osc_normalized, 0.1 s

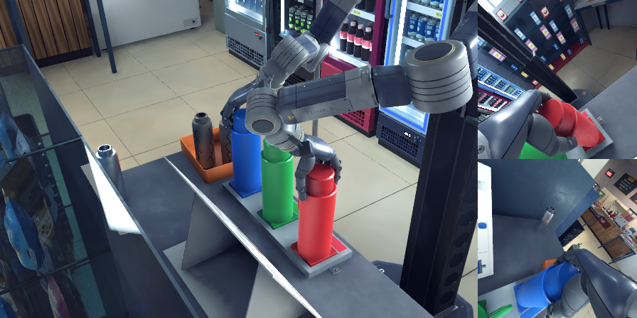R 473 -188 204, 1 -1 -100, 67 -74 1, 69, tips 5 4 124, 26 85 125, 6 89 126, -12 82 122, -27 83 109. L 457 109 205, 0 -1 -100, 100 0 0, 68, tips 27 -7 124, 18 -92 125, 3 -88 125, -12 -84 122, -27 -85 109. Base. Camera 955 801 844, -35 -75 -55, -89 45 -6

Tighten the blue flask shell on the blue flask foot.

[-0.001, 0.001, 0.025, 0.006, 0.000, 0.021, -0.51, -0.001, -0.010, -0.001, -0.001, 0.011, 0.000, 0.000, 0.012, 0.001, 0.000, 0.011, 0.000, 0.000, 0.010, 0.000, -0.001, 0.000, 0.031, 0.000, 0.000, 0.000, -0.50, 0.001, 0.012, 0.000, -0.001, -0.012, 0.000, 0.001, -0.011, 0.000, 0.000, -0.010, 0.000, 0.000, 0.000, 0.000, 0.000, 0.000, 0.000]
